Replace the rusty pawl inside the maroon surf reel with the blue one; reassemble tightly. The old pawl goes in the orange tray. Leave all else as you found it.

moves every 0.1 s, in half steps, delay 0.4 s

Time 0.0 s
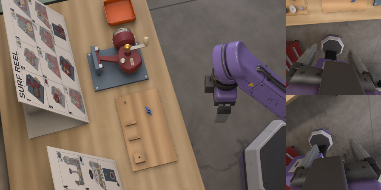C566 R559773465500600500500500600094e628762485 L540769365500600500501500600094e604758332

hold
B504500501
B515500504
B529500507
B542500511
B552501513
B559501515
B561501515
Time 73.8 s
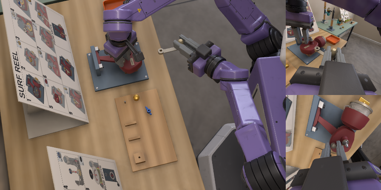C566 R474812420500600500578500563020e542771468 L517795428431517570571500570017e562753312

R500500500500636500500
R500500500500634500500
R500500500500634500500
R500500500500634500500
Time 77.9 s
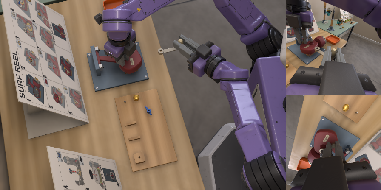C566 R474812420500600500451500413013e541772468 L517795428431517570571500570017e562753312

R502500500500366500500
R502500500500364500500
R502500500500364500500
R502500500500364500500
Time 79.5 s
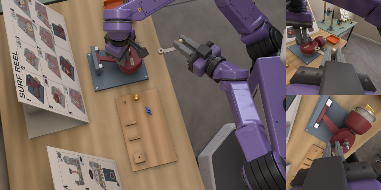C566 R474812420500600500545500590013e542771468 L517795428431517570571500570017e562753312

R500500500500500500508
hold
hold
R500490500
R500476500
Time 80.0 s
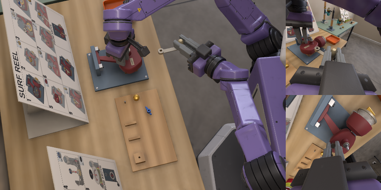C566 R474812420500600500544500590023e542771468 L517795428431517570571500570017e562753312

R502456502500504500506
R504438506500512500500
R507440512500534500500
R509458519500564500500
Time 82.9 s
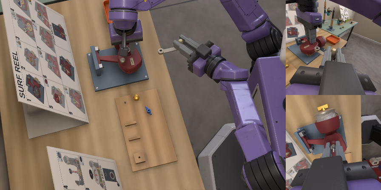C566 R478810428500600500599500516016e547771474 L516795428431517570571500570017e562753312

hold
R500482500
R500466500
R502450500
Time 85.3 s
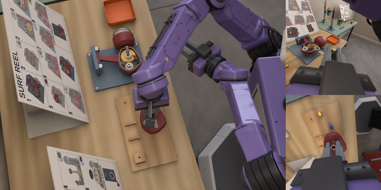C566 R497810372500600501599500516016e537765445 L516795428431517570571500570017e562753312

R500530498
R500518500
R500508500
hold
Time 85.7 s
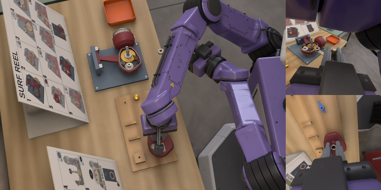C566 R502820359500600501599500516016e533769436 L517795428431517570571500570017e562753312

hold
R500500500500500500514
R500500500500500500511
hold
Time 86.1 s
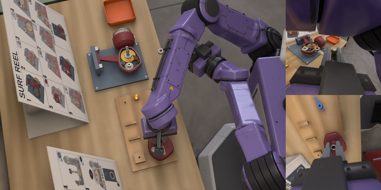C566 R502823358500600500599500516016e532769436 L517795428431517570571500570017e562753312

hold
R500490500
R500474502
R497460516500518500492
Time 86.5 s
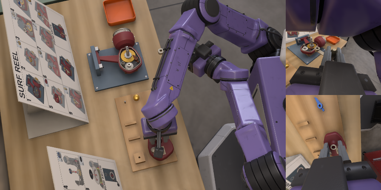C566 R502823358500600500599500516027e532769436 L517795428431517570571500570017e562753312

R491454539500548500500
R484458565500578500500
R480466584500598500500
R476470592500610500500
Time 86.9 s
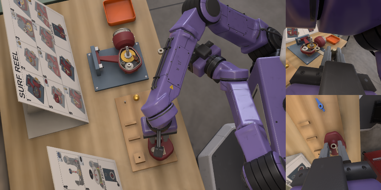C566 R502820359500600500599500516019e533769436 L516795428431517570571500570017e562753312

R477474596500614500500
R477474596500616500500
R477476598500616500500
R477474598500616498500
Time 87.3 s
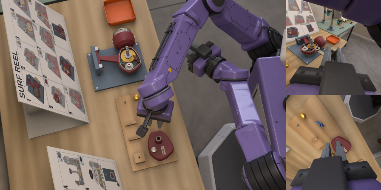C566 R498813372500600500592500460019e537766446 L517795428431517570571500570017e562753312

R477474598502616498500
R477474598502616498500
R477476598502616500500
R477474598502616500500
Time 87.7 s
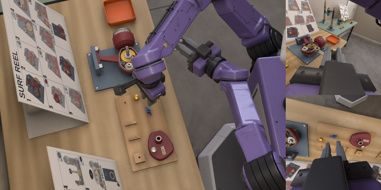C566 R494808389500600499543499410019e542765458 L517795428431517570571500570017e562753312

R475474598502616500500e532494530
R476480592502610500500
R478490586502602500500
R484506565502578500500
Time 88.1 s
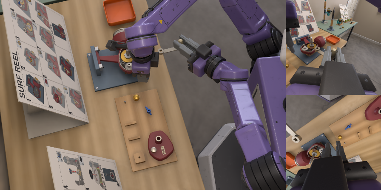C566 R489804407500600499473499404019e547765466 L517795428431517570571500570017e562753312

R491526539500544500500
R497530514
R498522502
R500508498502500500500
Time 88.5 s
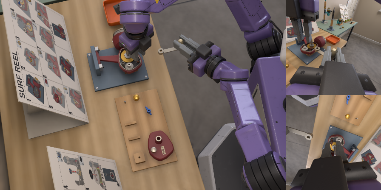C566 R485802422500600500422500438019e551765471 L517795428431517570571500570017e562753312

hold
hold
hold
R500510500
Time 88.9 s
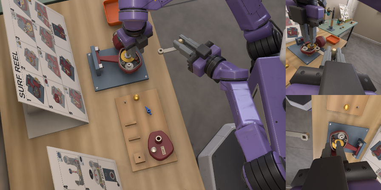C566 R485806424500600500417500444019e551767473 L517795428431517570571500570017e562753312

R500522498
R500532498
R502534498
R502532500
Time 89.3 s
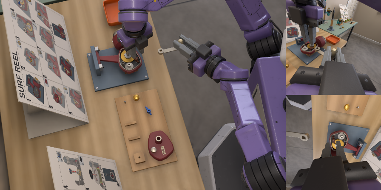C566 R485806424500600500417500444019e551767473 L517795428431517570571500570017e562753312

R502528500
R500526500
R500522500
R498514500
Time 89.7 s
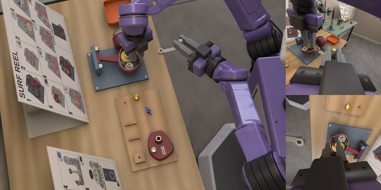C566 R485812423500600500417500444019e550769475 L517795428431517570571500570017e562753312

R500506500
hold
hold
hold
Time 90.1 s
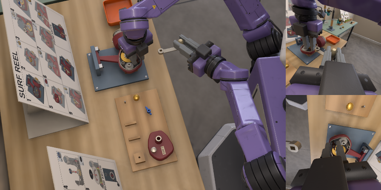C566 R485816423500600500417500444019e549771476 L516795428431517570571500570017e562753312

R500500500500500500481
hold
hold
hold
hold
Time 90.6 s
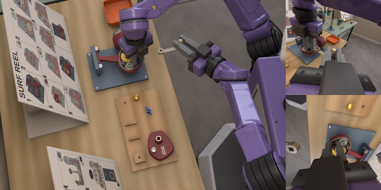C566 R485816423500600500417500444013e549771476 L517795428431517570571500570017e562753312

hold
R500484500
R500468500
R500452500
R500446500
R502444498
R500444500
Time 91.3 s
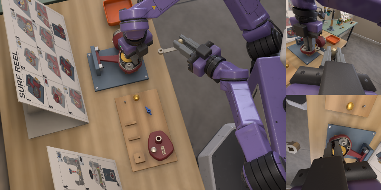C566 R485815423500600500417500444010e550770476 L516795428431517570571500570017e562753312

R497448510
R492456529
R486472559
R478490588
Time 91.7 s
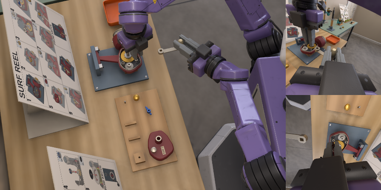C566 R485805423500600500417500444010e551766472 L517795428431517570571500570017e562753312

R473506606
R470518614
R470526618
R470530618
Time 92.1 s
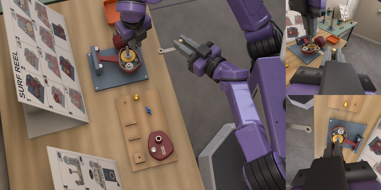C566 R483799430500600500417500444010e553765473 L517795428431517570571500570017e562753312

R472538616
R472548610
R473558600
R478562588
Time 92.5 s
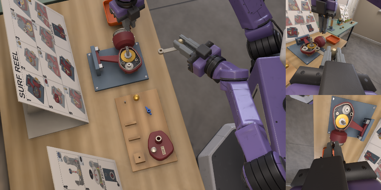C566 R478801447500600499417500444010e554768477 L517795428431517570571500570017e562753312

R483556567
R489540547
R494522524
R499508508
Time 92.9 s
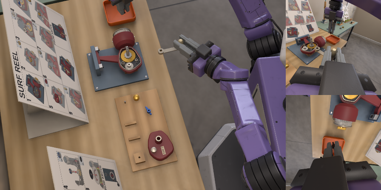C566 R473810469501600500417500444010e553774483 L517795428431517570571500570017e562753312

R500502500
hold
hold
R500516500
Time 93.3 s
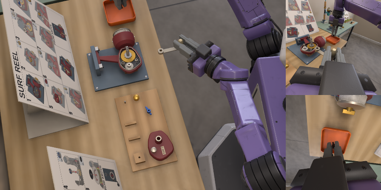C566 R471817477500600500417500444010e553777485 L516795428431517570571500570017e562753312

R500532500
R500546500
R500550500
R500544498
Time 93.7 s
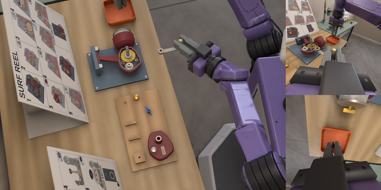C566 R471818477500600500417500444010e553778485 L517795428431517570571500570017e562753312

R500532498
R500516500
hold
R502502500
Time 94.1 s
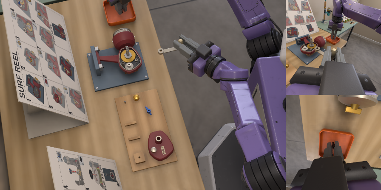C566 R471825477500600500417500444010e553780488 L517795428431518570571500570017e562753312

hold
hold
R500500500500500500514
R500500500500500500510
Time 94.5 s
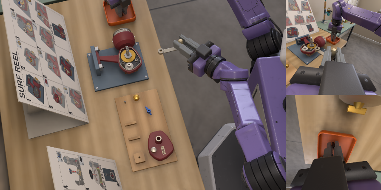C566 R471828477500600500417500444010e553782489 L517795428431517570571500570017e562753312

hold
hold
R500496500
R500482500
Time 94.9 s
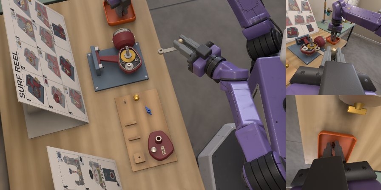C566 R471828477500600500417500444022e553782489 L517795428431517570571500570017e562753312

R502462496500500500504
R504434478
R511412457
R517406431
R522412412
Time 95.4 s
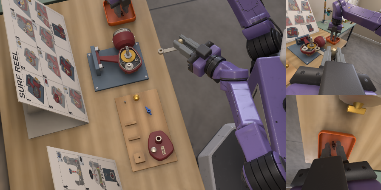C566 R471827477500600500417500444020e553782489 L516795428431517570571500570017e562753312

R525428396
R528444384
R532460378498498500500
R533468373
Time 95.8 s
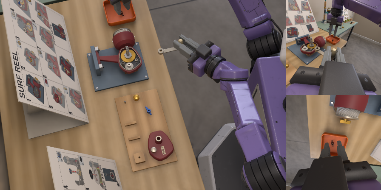C566 R473810467500600500417500444024e554774483 L517795428431517570571500570017e562753312

R531476374
R531484372
R531500372
R531516372
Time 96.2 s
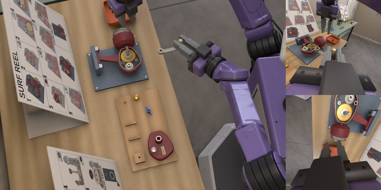C566 R479802446500600500418500443024e554768478 L517795428431517570571500570017e562753312

R531532376
R530544378
R530552380
R530554380498498500500
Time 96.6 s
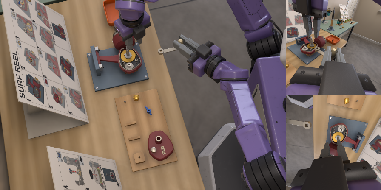C566 R485801423500600500418500443024e551765471 L517795428431517570571500570017e562753312

R528552384
R527548392
R520538412
R516528437
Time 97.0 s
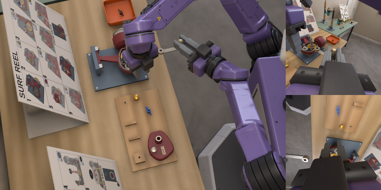C566 R490809402500600500418500443024e545766464 L517795428431517570571500570017e562753312

R507516463
hold
hold
hold
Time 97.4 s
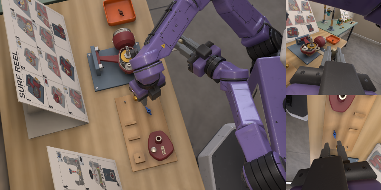C566 R494816385500600500418500442024e540766456 L517795428431517570571500570017e562753312

R500512500
R500524498
R500534498
R500534496e494504498
R500532498
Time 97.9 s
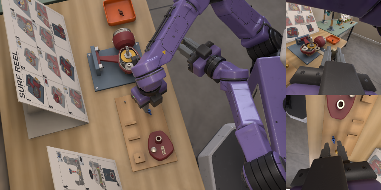C566 R495817383500600499418499442024e539767455 L517795428431517570571500570017e562753312

R500528498
R500526500
R500522500
R500516500
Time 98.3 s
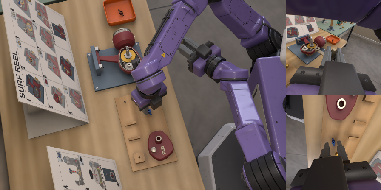C566 R495823383500600499418499442024e538768455 L516795428431517570571500570017e562753312

R500506500
hold
hold
R500500500502500498476
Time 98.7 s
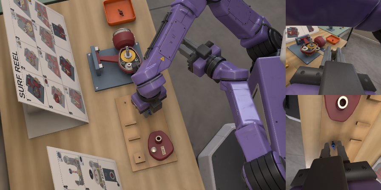C566 R495827383500600499418499442024e537769456 L517795428431517570571500570017e562753312

hold
R502500500500500500500
hold
hold
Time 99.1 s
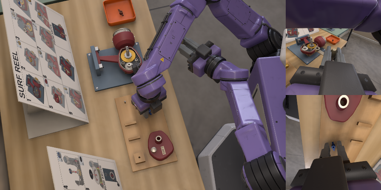C566 R495828383500600500418500442022e537769456 L517795428431517570571500570017e562753312

hold
hold
R498484500
R498466502
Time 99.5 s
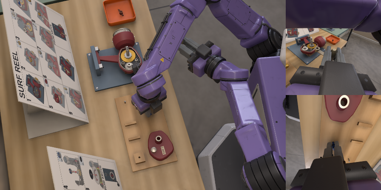C566 R495828383500600500418500442010e537769456 L517795428431517570571500570017e562753312

R495448516
R493438537
R486436565
R482436587
R479438600502502500500
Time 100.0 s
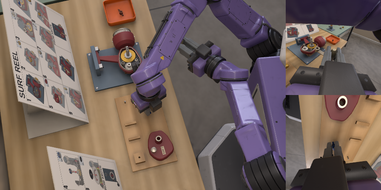C566 R494823384500600500418500442010e538768456 L516795428431517570571500570017e562753312

R475440606
R475442606
R475444606
R479456602
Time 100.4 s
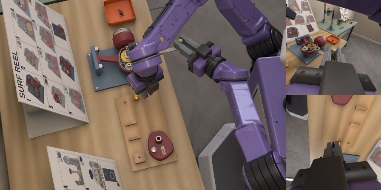C566 R491812397500600499418499442010e544766463 L517795428431517570571500570017e562753312

R480476592
R486520561
R492558531
R497568508
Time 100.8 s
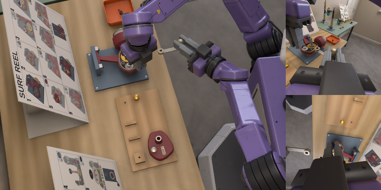C566 R487802416500600499418499443010e550765469 L517795428431517570571500570017e562753312

R498554502
R500530500
hold
hold
